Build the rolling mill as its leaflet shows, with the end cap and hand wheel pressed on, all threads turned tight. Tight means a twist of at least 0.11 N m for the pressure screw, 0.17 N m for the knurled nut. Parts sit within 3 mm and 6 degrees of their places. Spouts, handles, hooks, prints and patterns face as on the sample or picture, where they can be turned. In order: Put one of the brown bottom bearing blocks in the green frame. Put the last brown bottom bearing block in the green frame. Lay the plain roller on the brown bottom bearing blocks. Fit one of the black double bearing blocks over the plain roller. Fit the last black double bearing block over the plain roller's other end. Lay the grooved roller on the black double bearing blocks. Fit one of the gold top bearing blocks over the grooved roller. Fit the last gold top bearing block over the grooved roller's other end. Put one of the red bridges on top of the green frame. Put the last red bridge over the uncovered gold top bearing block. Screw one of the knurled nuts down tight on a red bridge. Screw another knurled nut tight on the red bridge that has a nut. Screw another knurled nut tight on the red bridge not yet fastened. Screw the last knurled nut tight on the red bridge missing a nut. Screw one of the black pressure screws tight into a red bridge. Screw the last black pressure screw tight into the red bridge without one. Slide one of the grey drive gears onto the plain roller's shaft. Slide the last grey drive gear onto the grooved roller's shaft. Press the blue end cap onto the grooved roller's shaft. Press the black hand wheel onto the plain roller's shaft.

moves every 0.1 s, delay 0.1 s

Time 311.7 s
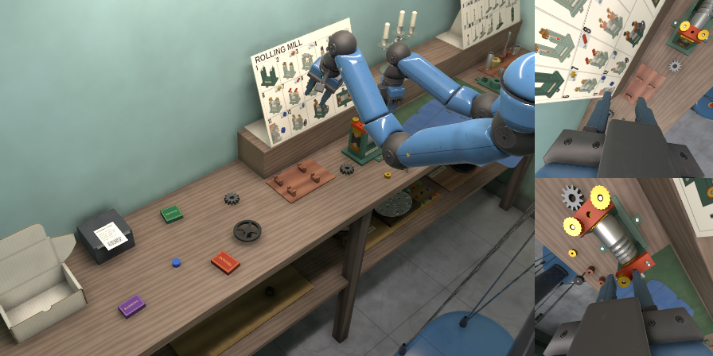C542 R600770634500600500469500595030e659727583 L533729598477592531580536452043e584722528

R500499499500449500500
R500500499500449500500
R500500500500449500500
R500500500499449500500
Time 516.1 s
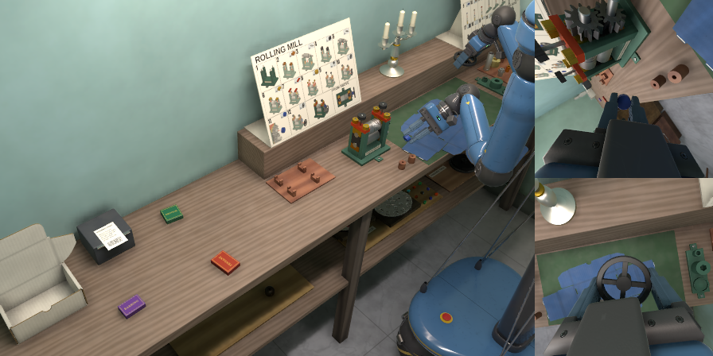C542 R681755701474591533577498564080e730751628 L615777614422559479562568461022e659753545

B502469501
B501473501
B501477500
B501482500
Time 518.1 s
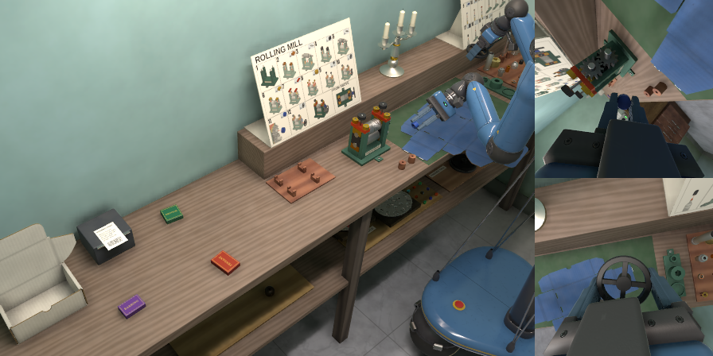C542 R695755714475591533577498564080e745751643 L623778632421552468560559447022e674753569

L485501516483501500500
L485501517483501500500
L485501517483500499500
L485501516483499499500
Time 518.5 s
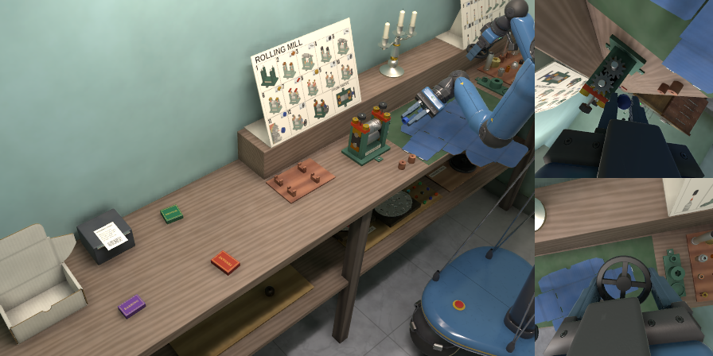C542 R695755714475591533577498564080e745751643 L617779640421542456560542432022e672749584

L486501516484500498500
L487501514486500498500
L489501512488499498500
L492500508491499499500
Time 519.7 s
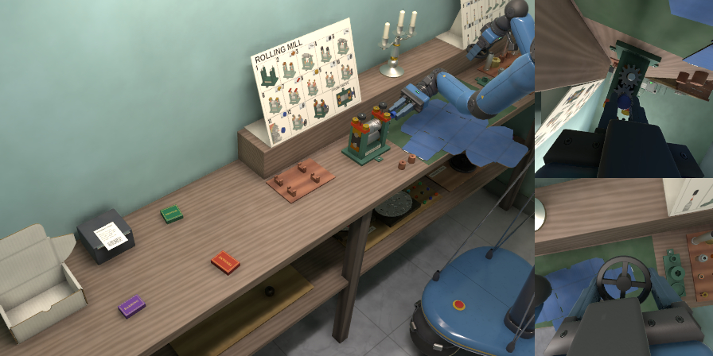C542 R695755714475591533577498564080e745751643 L609779648423529444562518424022e667738606

L497500497
L493500495
L491499493499499501500
L493499493
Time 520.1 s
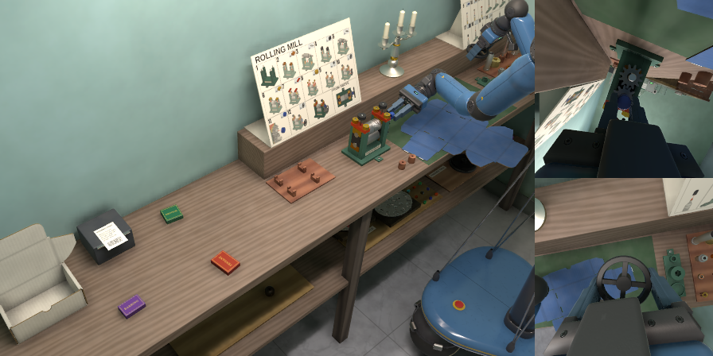C542 R695755714475591533577498564080e745751643 L606779647423529443562518424022e666739605

L494500495500500500500
L495500496
L496500496
L495500495
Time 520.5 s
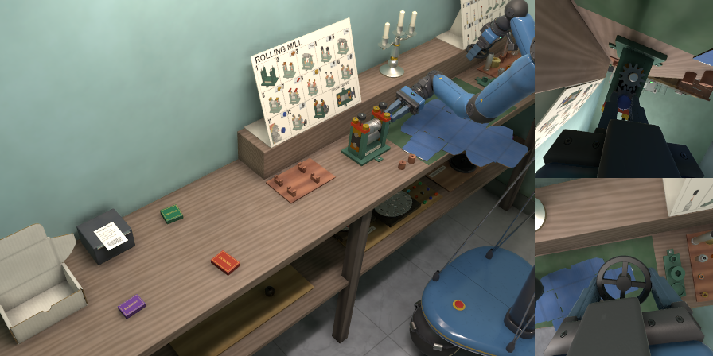C542 R695755714475591533577498564080e745751643 L604779645423529443563517424022e665740603

L494499495
L495500496
L496500497
hold
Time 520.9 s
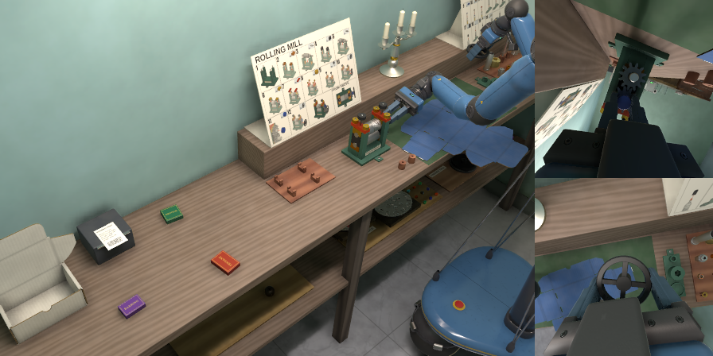C542 R695755714475591533577498564080e745751643 L603779643423529443563517424022e665741602

hold
hold
L495500496
L493500494
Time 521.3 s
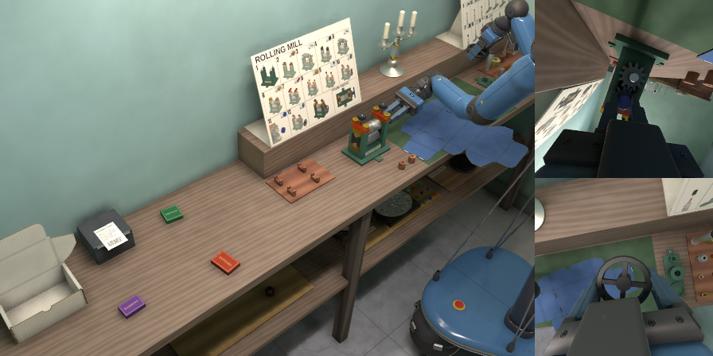C542 R695755714474591533577498564080e745751643 L603779643423529443563517424022e665741602

L489501492
L486501489
L484501488
L483502488
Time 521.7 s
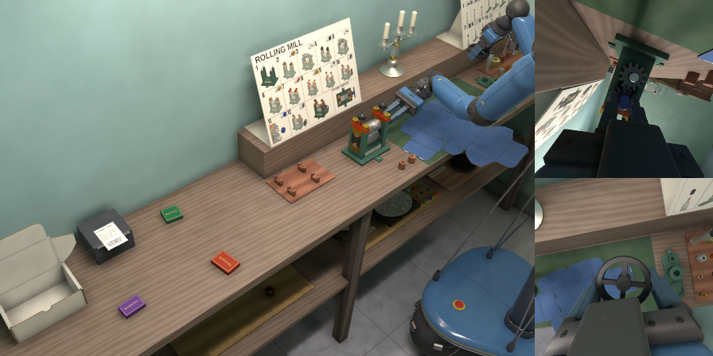C542 R696755715474591533577499564080e746751643 L602779643423530444562517424022e665741601

hold
hold
hold
hold
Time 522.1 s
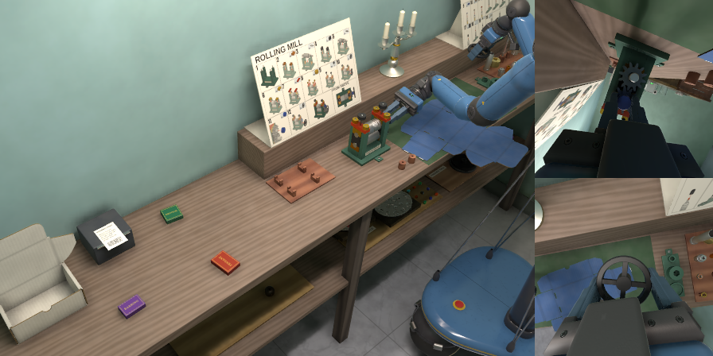C542 R696755715474591533577499564080e746751643 L602779643423530444562517424022e664741600

L486501490
L489501492
L494501496
L498500499
L501500501
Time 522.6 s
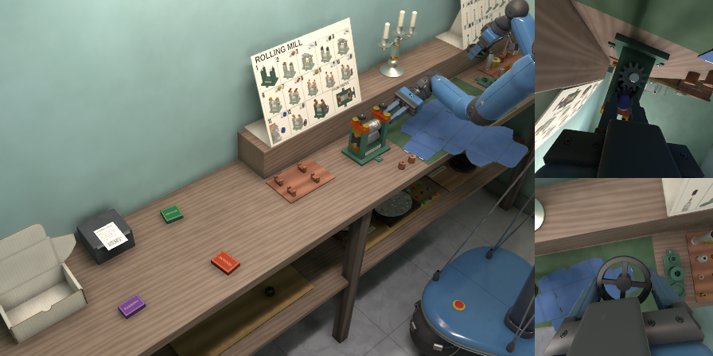C542 R695755714474591533577498564080e745751643 L602779643423529443563517424022e664741601

L502499502
hold
hold
hold
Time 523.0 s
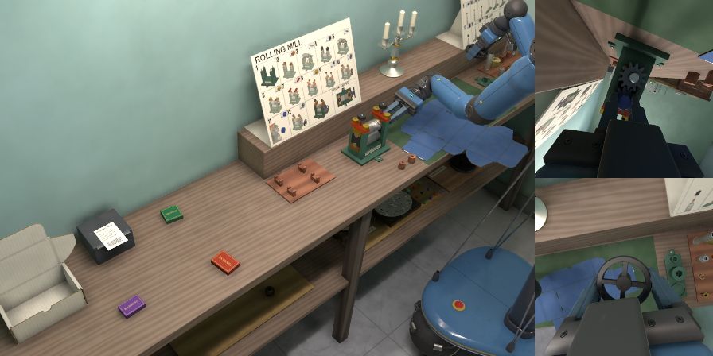C542 R694755714475591533577498564080e745751643 L602779643423529443563517424022e664740602

hold
hold
hold
L502499502500500500513
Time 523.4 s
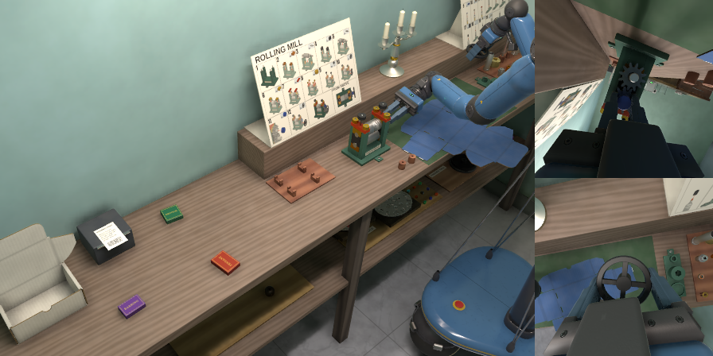C542 R694755714475591533577498564080e745751643 L602779643423529443563517424022e665740602

hold
hold
hold
hold
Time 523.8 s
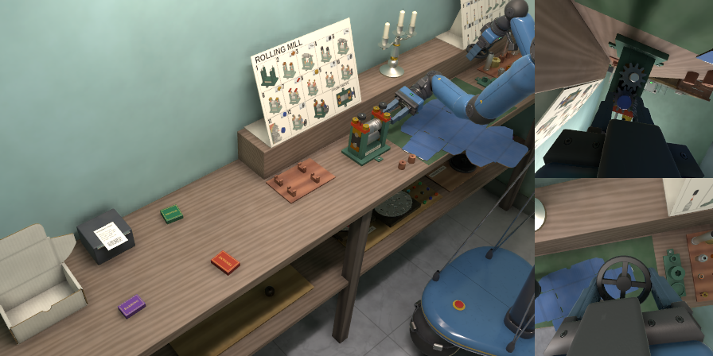C542 R695755714475591533577498564080e745751643 L603779644423529443563517424035e665740602

hold
R498500498499501501500 L501500501
R495501496498502502500 L504500503
R491504493496503504500 L508498504501500500500
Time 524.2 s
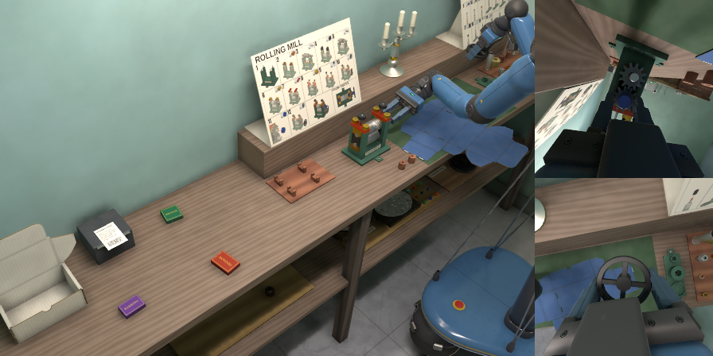C542 R694755714474591533577499564080e745751643 L603779644423529443563517424035e665740603

R486507489494504507500 L512497505504500501500
R480509485491506509500 L516496503508500501500
R476510481489508510500 L517495497512500502500
R475511480488509511500 L515495491515500502500
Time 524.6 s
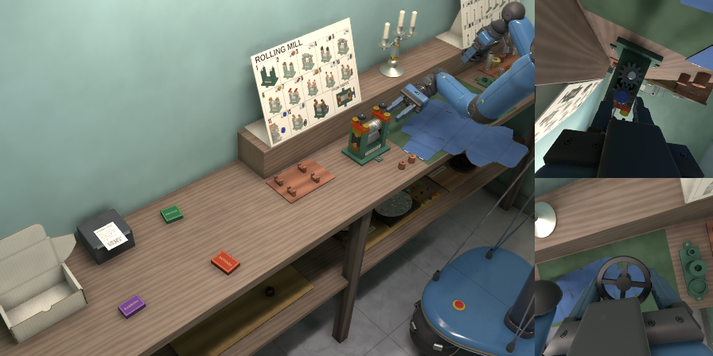C542 R688758709468591526581512558080e746751642 L608778646423532445563523425035e667741602

R475511480488508511500 L513495486516499502500
R475510481488508510500 L509493479514499502500
R475510481487508510500 L504491472511500502500
R475510480486508509500 L498490463504500501500
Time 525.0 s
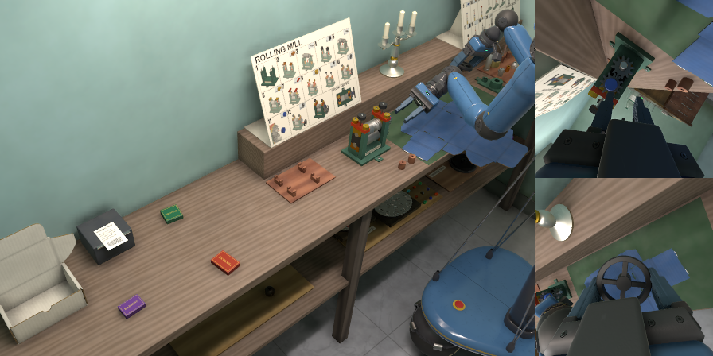C542 R677763701456589515584535542080e746752639 L614776640422541453562541433035e671747589

R475510480486508508500 L491488455496500501500
R475511481486508508500 L488486452491499501500
R475510481485507508500 L488486453486499499500
R475510481485507508500 L488488456484500498500
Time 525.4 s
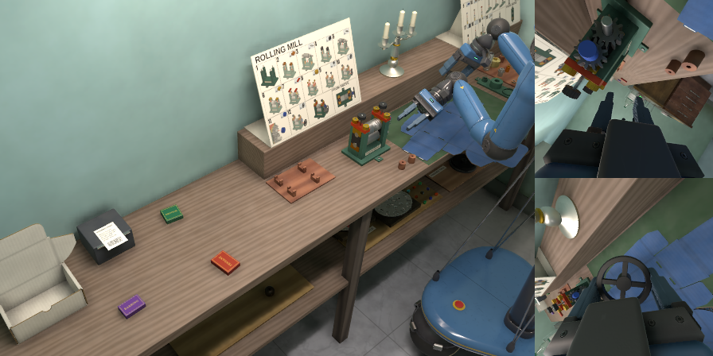C542 R665768692446584502582552522080e746752638 L611770621422540452561540432035e672752571

R476510482485507507500 L488490460484500498500
R476510481484507506500 L486497465486499498500
R475509481484506506500 L481507470490500498500
R476509481484506506500 L477516475495500499500
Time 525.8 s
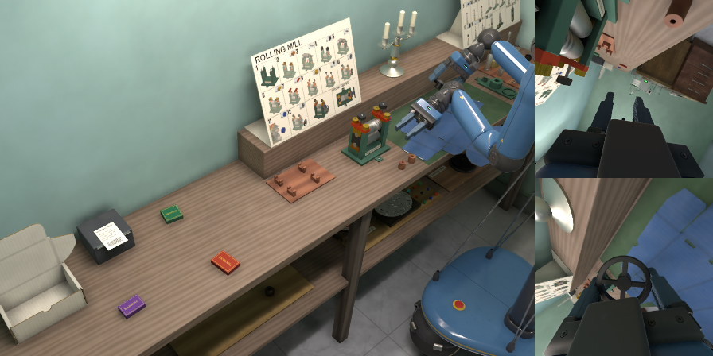C542 R654773684437577489577563499080e746752637 L605767603423531444563521425035e674753560

R476509481484506505500 L475523480
R476510481483505504500 L478523486
R476510482483505504500 L485517492
R476509482483505504500 L492510496
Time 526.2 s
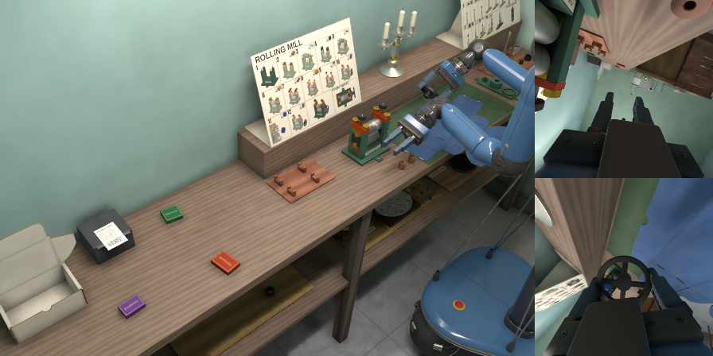C542 R643777675430567476571566475080e744752638 L595775594424529442563517425035e675753556

R476509482483505504500
R477509481483504503500
R477509481483503502500
R476509481482503502500
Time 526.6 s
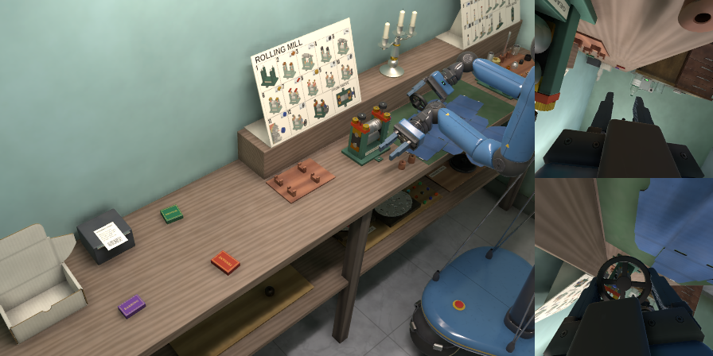C542 R632782667425556465565559453080e740751639 L593778593423529443563518425035e675753556

R477509482482503501500
R477509482482502501500
R477509482482501501500
R478508483483501501500
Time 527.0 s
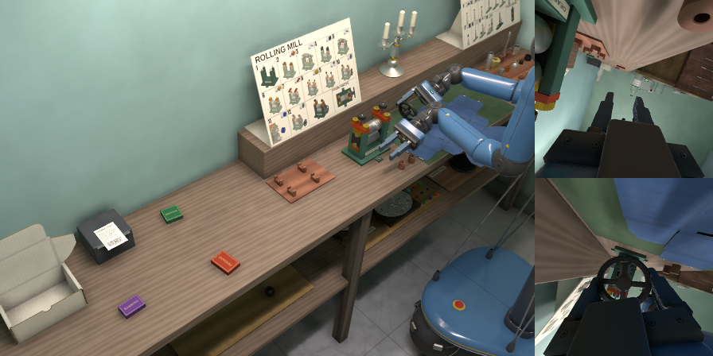C542 R621786658422543454562545436080e733749642 L593778593423529443563518424035e675753556

R481507484485501500500
R485506488489501500500
R490504492492500500500
R495501495
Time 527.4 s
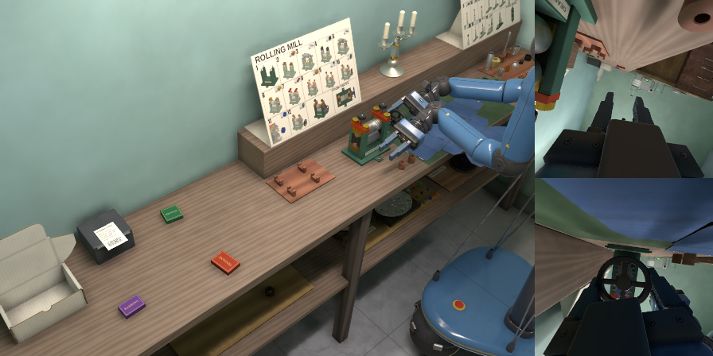C542 R612790652421531447561529426080e724745645 L593778593423529443563518424035e675753556

R499500498499500500500
hold
hold
R498500500
